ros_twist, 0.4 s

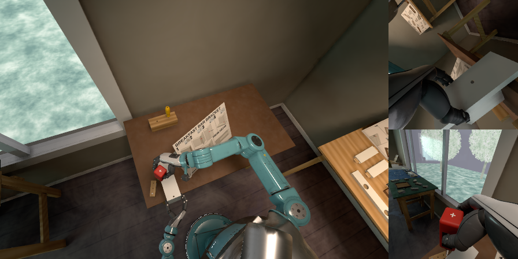R 525 60 1131, -6 57 -82, 98 19 6, 35, tips 12 21 124, 21 71 125, 5 72 126. L 428 68 856, 95 -30 -8, 30 95 1, 69, tips 15 -6 125, 21 -90 125, 5 -91 125. Base. Camera 328 107 1910, 31 -34 -89, -64 -77 7

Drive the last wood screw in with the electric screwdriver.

right_twist: {linear: {x: 0.011, y: 0.137, z: -0.151}, angular: {x: 0.00, y: 0.00, z: 0.04}}
right_gripper: {position: 0.020}
right_thumb: {thumb_x: 0.000, thumb_y: 0.000, thumb_z: 0.000}
right_index: {index_x: 0.000, index_y: 0.000, index_z: 0.000}
right_middle: {middle_x: 0.000, middle_y: 0.000, middle_z: 0.000}
left_twist: {linear: {x: 0.000, y: 0.000, z: 0.000}, angular: {x: 0.00, y: 0.00, z: 0.00}}
left_gripper: {position: 0.055}
left_thumb: {thumb_x: 0.003, thumb_y: 0.000, thumb_z: 0.000}
left_index: {index_x: 0.000, index_y: 0.000, index_z: 0.000}
left_middle: {middle_x: 0.003, middle_y: 0.001, middle_z: 0.002}
cmd_vel: {linear: {x: 0.000, y: 0.000}, angular: {z: 0.000}}
